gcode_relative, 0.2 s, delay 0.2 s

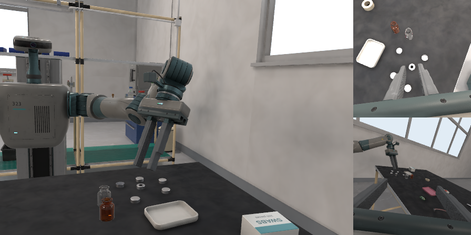R 681 -159 1010, 51 86 -7, 86 -50 11, 128. L 837 379 907, 31 -37 -88, -77 -63 0, 32. Camera 1439 252 1114, -94 32 -15, 31 95 5

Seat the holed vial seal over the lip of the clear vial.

T2 G91 G1 X3.6 Y-2.8 Z-10.4
